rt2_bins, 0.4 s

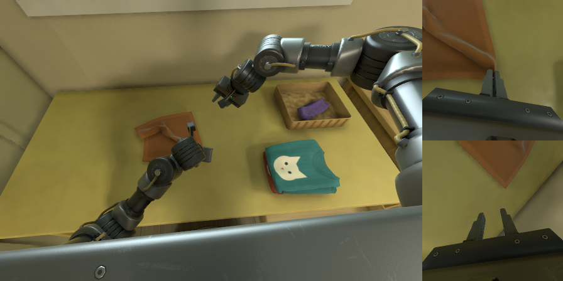R 627 -91 936, 38 35 -86, 37 79 49, 34. L 457 5 846, 48 -13 -87, -26 -97 0, 4. Base. Head -6 57. Camera 120 -7 1455, 54 -5 -84, -10 -100 0

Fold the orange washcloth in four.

0 146 157 115 92 113 168 175 128 128 128 128 128 128 255 128 128 128 128 128
